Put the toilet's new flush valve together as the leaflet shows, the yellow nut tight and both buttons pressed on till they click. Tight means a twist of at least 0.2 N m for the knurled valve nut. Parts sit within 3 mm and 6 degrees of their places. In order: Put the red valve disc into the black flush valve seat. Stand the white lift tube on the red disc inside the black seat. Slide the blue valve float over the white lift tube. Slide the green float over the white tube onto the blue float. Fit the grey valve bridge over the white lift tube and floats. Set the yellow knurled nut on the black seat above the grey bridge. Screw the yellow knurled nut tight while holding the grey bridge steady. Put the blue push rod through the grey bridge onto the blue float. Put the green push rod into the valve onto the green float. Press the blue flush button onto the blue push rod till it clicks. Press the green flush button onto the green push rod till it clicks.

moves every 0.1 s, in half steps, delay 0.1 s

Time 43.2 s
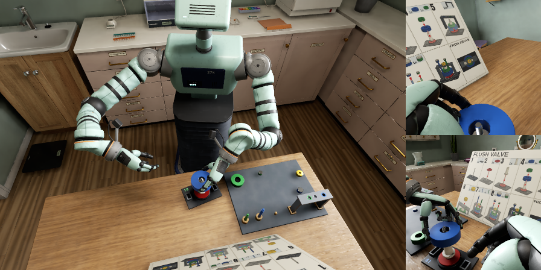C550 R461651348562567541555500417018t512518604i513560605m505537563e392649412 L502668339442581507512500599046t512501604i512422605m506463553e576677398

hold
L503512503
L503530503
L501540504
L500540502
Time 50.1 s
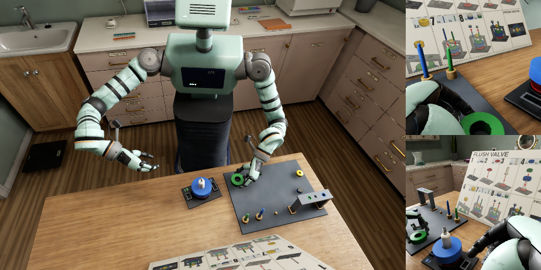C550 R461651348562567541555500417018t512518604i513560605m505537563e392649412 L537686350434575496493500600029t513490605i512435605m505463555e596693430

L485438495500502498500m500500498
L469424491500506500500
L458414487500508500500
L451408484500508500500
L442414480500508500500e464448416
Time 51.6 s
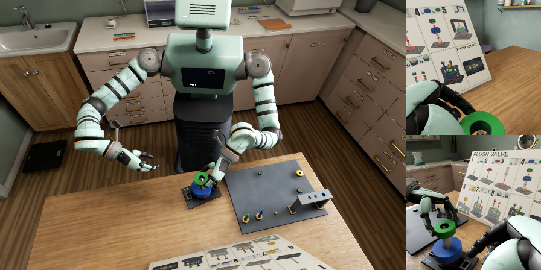C550 R461651348562567541555500417018t512518604i513560605m505537563e392649412 L502665339435576504506500600029t512490604i514435605m505462552e577678399

hold
L502498502
L503500503502500500500
L503502503504500501500
L501502504t503478496i501521495e493506504
L501504504
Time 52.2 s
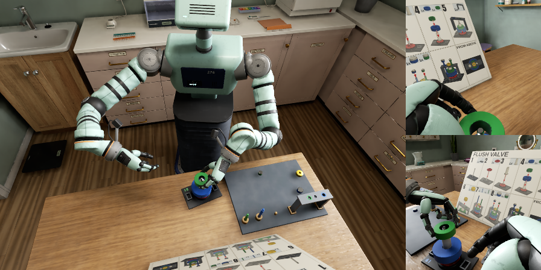C550 R461651348562567541555500417018t512518604i513560605m505537563e392649412 L502666339434575505506498600029t511490604i514435605m505462552e576679400

L501506504
L502508502
L502508502
L500506502
hold
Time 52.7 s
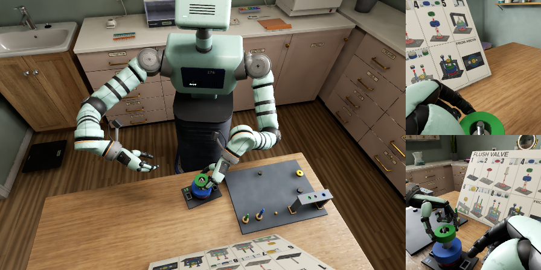C550 R461651348562567541555500417018t512518604i513560605m505537563e392649412 L502668339434575505506498600029t512490604i513435605m505462552e576680401

hold
Lt503478496
hold
L503504503
L503516503
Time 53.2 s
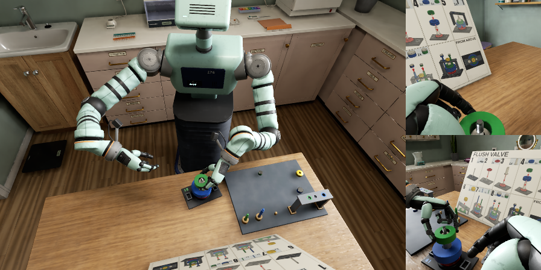C550 R461651348562567541555500417018t512518604i513560605m505537563e392649412 L502669339434575505506498600029t513490604i513435605m505462552e576681402

L502524502
L502526502
L503518503
hold
L500498502
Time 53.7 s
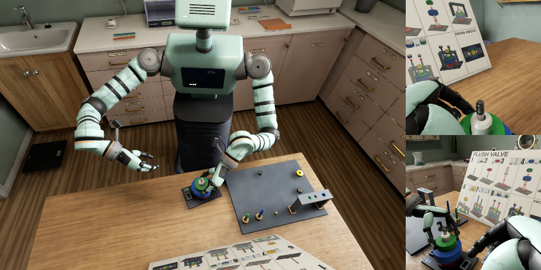C550 R461651348562567541555500417018t512518604i513560605m505537563e392649412 L502675339434575505506498600029t513490604i513435605m505462552e577683404

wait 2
Lt501489499i501511498
Lt500501500i500501500
Li500499500
Lt500501500i500499500
Lt500501500i500498500
Lt500502500i500497500
Lt500508500i500490500m500501504
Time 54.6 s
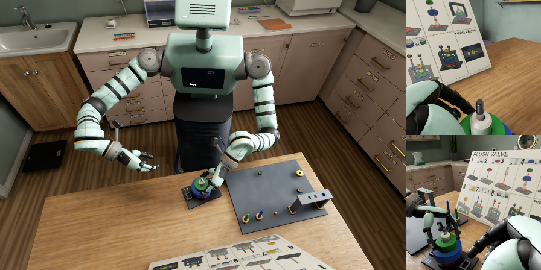C550 R461651348562567541555500417018t512518604i513560605m505537563e392649412 L502675339434575505506498600034t513493604i513432605m505462552e577683404

Lt500506500i500491500m500502506
Lt500504500i500494500m500501507
Lm500500505
L507488503t500499500m500500504
L516472500m500500503
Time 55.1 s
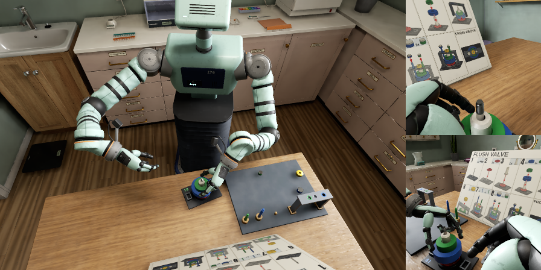C550 R461651348562567541555500417018t512518604i513560605m505537563e392649412 L503674339434575505506498600043t513499604i513423605m505464560e577683404

L531462499t500495500i500505500
L543462499500498500500
L561466496500496500500t500496500i500505500
L581474494500496502500t500496500i500504500e545492508
L597480492500494502500t500496500e551496517
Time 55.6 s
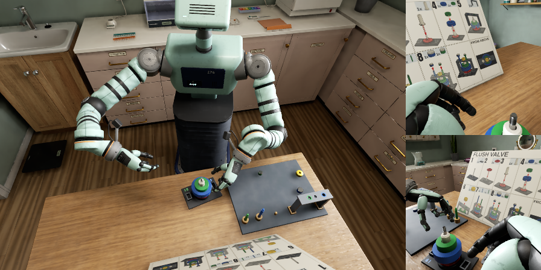C550 R461651348562567541555500417018t512518604i513560605m505537563e392649412 L514666338434575504504498600036t513494604i513428605m505464562e583679403

L603480493498492502500t499500500i500501500e554492521
L603480493498492502500t500495500i500507500m500500499e552488523
L601482492500492500500t500499500i500501500m500499500e550486521
L601482492500492500500t500494500i500505500e546486520
L601480492500492502500t500501500i500497500m500500501e541486519
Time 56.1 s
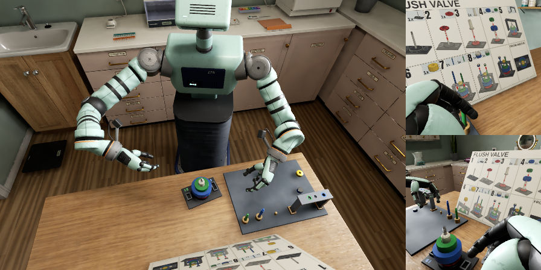C550 R461651348562567541555500417018t512518604i513560605m505537563e392649412 L543662335433574498496499600029t513490604i513433605m505463562e599677409

L601480492498492502500t500501500i500498500e539484520
L601480493498492500500e535482519
L601480493500492502500e530482514
L601482492500492502500e527480510
L601482492498492500500e527478508
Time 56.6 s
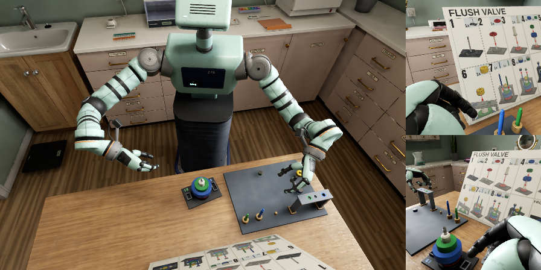C550 R461651348562567541555500417018t512518604i513560605m505537563e392649412 L571657332431572493489499599030t513490604i513431605m505463563e610672415

L601480492498492500500e524476505
L601480493500492500500e521474501
L599480494500492500500e518472498
L590488492498492500500e511476495
L573502489498492502500e503486493
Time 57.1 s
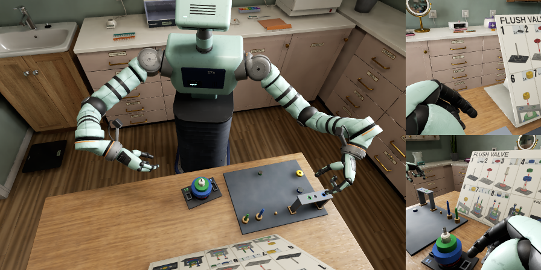C550 R461651348562567541555500417018t512518604i513560605m505537563e392649412 L602653328431571487482500598031t513490604i513431605m505463563e618664417

L541516491500494500500
L505524493
L487520497
hold
hold
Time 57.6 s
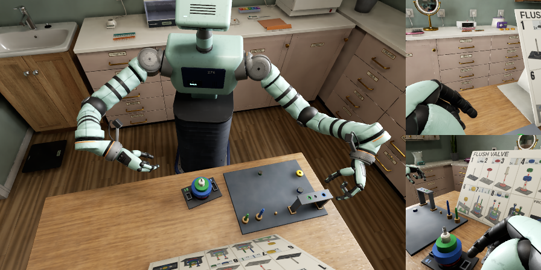C550 R461651348562567541555500417018t512518604i513560605m505537563e392649412 L606657326431571486479500598031t513490604i513431605m505463563e617665416

hold
L498498502
hold
L496498501
hold
L497496503
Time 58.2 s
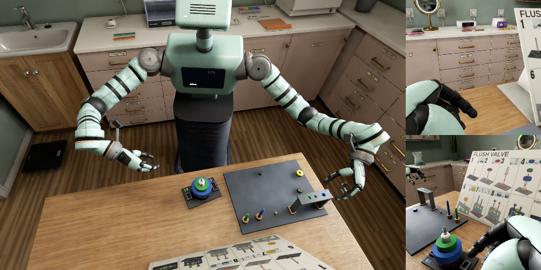C550 R461651348562567541555500417018t512518604i513560605m505537563e392649412 L606658326431571486479500598031t513490604i513431605m505463563e617666417

hold
hold
L488512501
L475526499498498500500
L473530500
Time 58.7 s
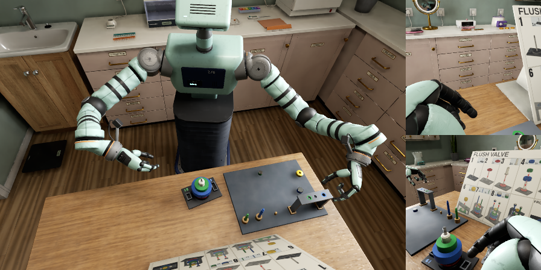C550 R461651348562567541555500417018t512518604i513560605m505537563e392649412 L603661326431571485479500598031t513490604i513431605m505463563e615668417

L475528499
L479522499
L484518500
hold
L497500503
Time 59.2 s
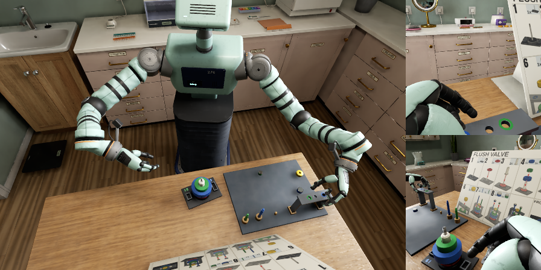C550 R461651348562567541555500417018t512518604i513560605m505537563e392649412 L598667325431571484478500598031t513490604i513431605m505463563e613673419

hold
Lt500495500i500505500
hold
Lt500495500i500505500
Lt500496500i500505500
Lt500496500i500505500
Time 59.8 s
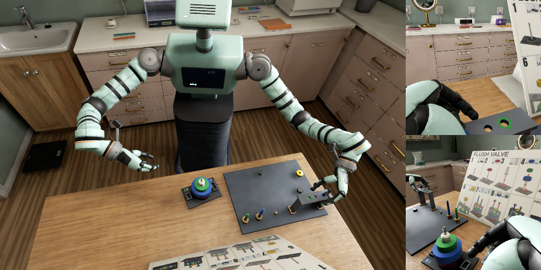C550 R461651348562567541555500417018t512518604i513560605m505537563e392649412 L598668325431571484478500598023t513486605i513436606m505463563e613673419

Lt500496500i500505500
Lt500496500i500506500
Lt500496500i500503500
Lt500494499i500507498m500500499
Lt501486497i502514496m500500497
Lt502480494i503520493
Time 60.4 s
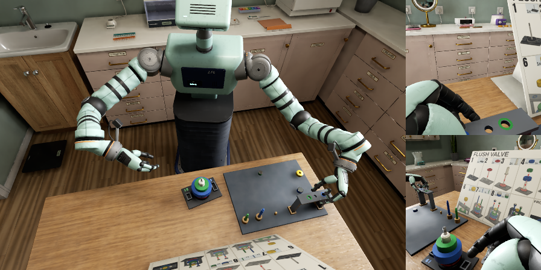C550 R461651348562567541555500417018t512518604i513560605m505537563e392649412 L598668325431571484478500598017t513482605i513442605m505463562e613673419

Lm500500497
Lt501479494i502520493m500500497
Lt502480494
Lm500500497
hold
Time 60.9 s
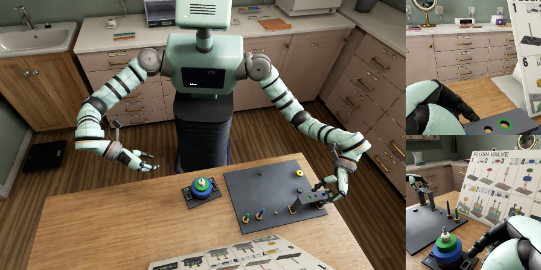C550 R461651348562567541555500417018t512518604i513560605m505537563e392649412 L598668325431571484478500598016t513481604i512442605m505463558e612673419

hold
Lm500500498
hold
L500494502
Lm500499498
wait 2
L497476503
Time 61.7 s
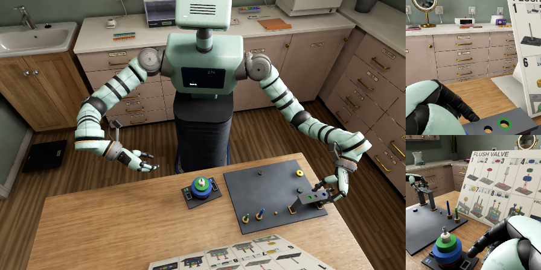C550 R461651348562567541555500417018t512518604i513560605m505537563e392649412 L598667325431571484478500598016t513481604i512442605m505462553e613673419

L493458504e503484485
L477450505500498500500e501486485
L455446508e501486487
L435442513500496500500e499486486
L422438516500496500500e498484482
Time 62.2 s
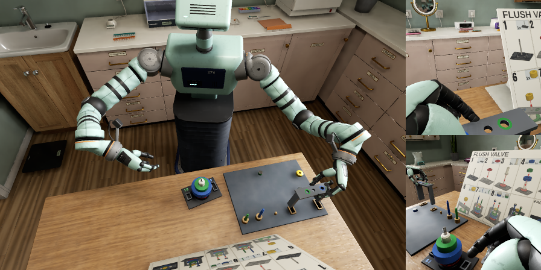C550 R461651348562567541555500417018t512518604i513560605m505537563e392649412 L591656326431571483477500597016t513481604i512442605m505462553e614670417

L415436515500496502500e497480476
L415438515500496502500t501480494e493474471
L413438516500496500500e490470465
L413442516500496500500e487468462
L409454516500496502500e481472461
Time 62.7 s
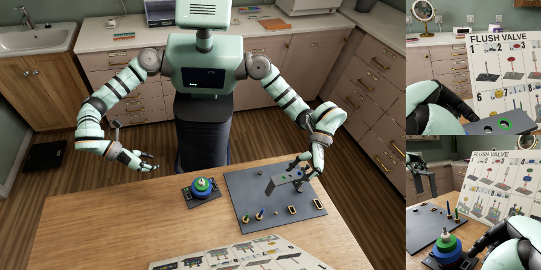C550 R461651348562567541555500417018t512518604i513560605m505537563e392649412 L568640330432571480472500596016t513481604i512442605m505462553e613663410

L404468518498494502500e473478461
L400482519e464486461
L398492519500496500500e458490458
L400496519500496500500e451490458
L397496517500496502500e443490458
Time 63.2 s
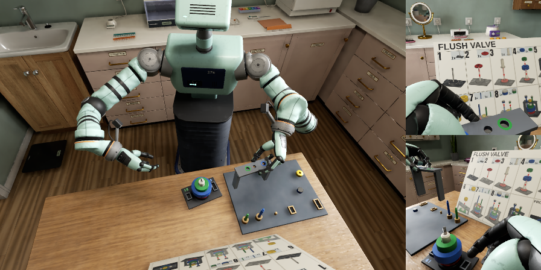C550 R461651348562567541555500417018t512518604i513560605m505537563e392649412 L537635335434571476466500594016t513481604i512442605m505462553e603656397

L397496517500496502500e437490457
L400498519500496500500e431490460
L402504518500496500500e428494465
L410510518500496500500
L436528515500496500500
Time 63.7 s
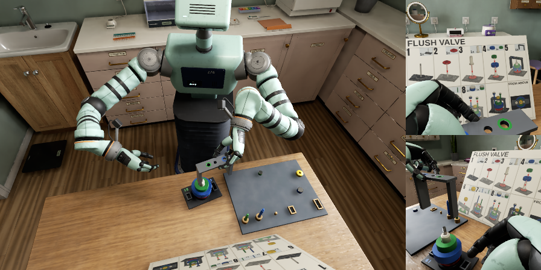C550 R461651348562567541555500417018t512518604i513560605m505537563e392649412 L512636338435571473462500593016t513481604i512442605m505462553e588654388

L465546508
L487556505
L499558504
L501558504
L501558504
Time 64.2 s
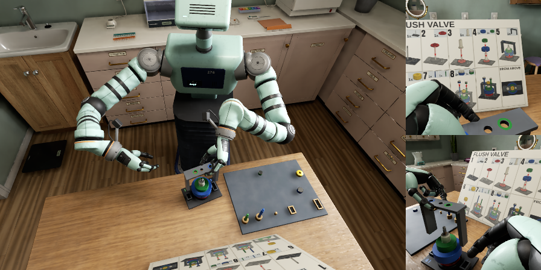C550 R461651348562567541555500417018t512518604i513560605m505537563e392649412 L504652340435571473461500592016t512481604i512442605m505462553e583664391

L502548502
L502532502
L503516503t500480494
hold
hold
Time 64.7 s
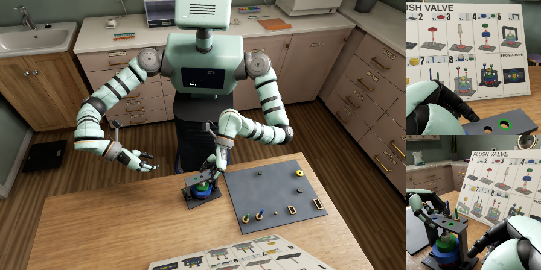C550 R461651348562567541555500417018t512518604i513560605m505537563e392649412 L504661340435571473461500592016t512481604i512442605m505462553e584668394

L500496502
hold
L502498502
L503502503500498502500
Lt503480495
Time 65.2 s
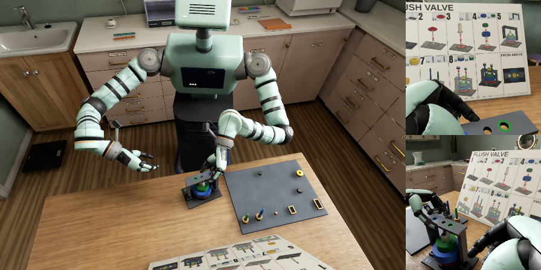C550 R461651348562567541555500417018t512518604i513560605m505537563e392649412 L504661340435571473461500592016t510481604i512442605m505462553e584669395

L501502504500498502500
L501504504500498502500
L501504504
L500504502
L500504502t504479494
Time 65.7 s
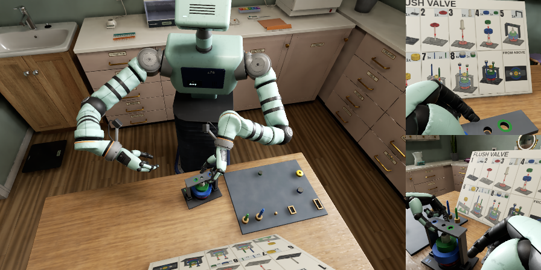C550 R461651348562567541555500417018t512518604i513560605m505537563e392649412 L504663340434570472460499591016t511481604i512443605m505462553e584670396

hold
L503498503
hold
hold
L500496502
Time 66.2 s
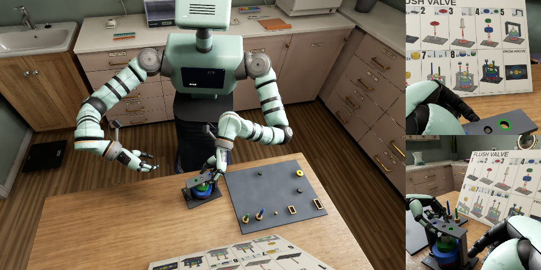C550 R461651348562567541555500417018t512518604i513560605m505537563e392649412 L504664340434570472460499591016t512481604i512443605m505462553e584671396

hold
L500498502
L500498502498500502500
L501500504498502502500
L503504503
L502506502
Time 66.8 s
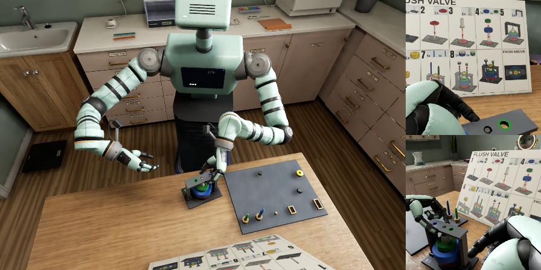C550 R461651348562567541555500417018t512518604i513560605m505537563e392649412 L504664340433569472460499592016t512481604i512443605m505462553e585671397

L500508502
L500508502
L500506502
L500504502
hold
